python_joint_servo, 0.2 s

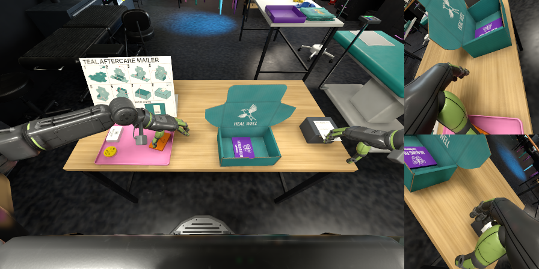R joints 34 102 -61 99 126 -32 -47, 372 -501 943, 0 0 -100, 91 42 0, 76, tips 15 1 124, 21 92 125, 4 92 126, -12 93 122, -27 93 108. L joints 67 53 -83 111 78 -47 -8, 434 122 921, 0 -1 -100, -44 90 -1, 96, tips 15 21 117, 21 -114 121, 4 -116 120, -13 -117 116, -27 -111 98. Torso joints 472. Base. Head 0 54. Camera 94 -1 1430, 58 0 -81, 0 -100 0
right.servo_j([0.594, 1.772, -1.068, 1.734, 2.194, -0.551, -0.824])
right.gripper.move(0.076)
right.move_thumb(0.015, 0.001, 0.124)
right.move_index(0.021, 0.092, 0.125)
right.move_middle(0.004, 0.092, 0.126)
right.move_ring(-0.012, 0.093, 0.122)
right.move_little(-0.027, 0.093, 0.108)
left.servo_j([1.169, 0.927, -1.450, 1.941, 1.360, -0.820, -0.140])
left.gripper.move(0.096)
left.move_thumb(0.015, 0.021, 0.117)
left.move_index(0.021, -0.114, 0.121)
left.move_middle(0.004, -0.116, 0.120)
left.move_ring(-0.013, -0.117, 0.116)
left.move_little(-0.027, -0.111, 0.098)
torso.move(0.472)
base.move(0.000, 0.000, 0.000)
head.move(-0.001, 0.948)

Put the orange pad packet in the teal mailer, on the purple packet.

right.move_index(0.021, 0.093, 0.126)
right.move_little(-0.027, 0.094, 0.108)
left.servo_j([1.140, 0.953, -1.442, 1.939, 1.235, -0.799, 0.039])
left.move_thumb(0.015, 0.022, 0.117)
left.move_index(0.021, -0.118, 0.118)
left.move_ring(-0.013, -0.116, 0.116)
left.move_little(-0.028, -0.113, 0.096)
head.move(0.000, 0.948)
